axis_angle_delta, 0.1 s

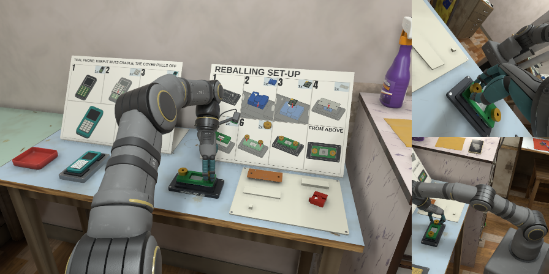R 471 110 44, 0 0 -100, -90 -43 0, 18, tips 12 23 105, 20 55 105, 5 53 105. Base. Camera -111 -244 504, 75 47 -46, 53 -85 -1

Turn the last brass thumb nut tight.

position: 0.0 -0.1 0.0; rotation: 0.00 0.00 1.00 20.0; gripper: 2.1; thumb: 0.0 -0.2 0.0; index: 0.0 0.2 0.0; middle: 0.0 0.2 0.0
base: 0.0 0.0 0.0
